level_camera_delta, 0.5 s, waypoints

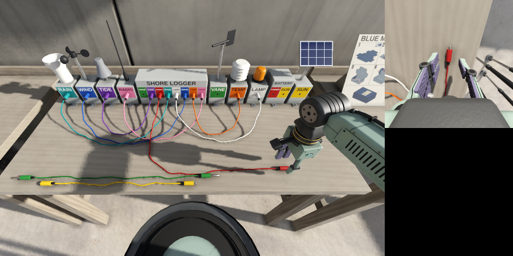R 313 510 275, 10 100 1, 10 0 -99, 44. Base. Head 0 50. Camera 563, 0 77 64, 100 0 0

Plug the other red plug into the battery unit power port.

R497526501500514499480 B500500500
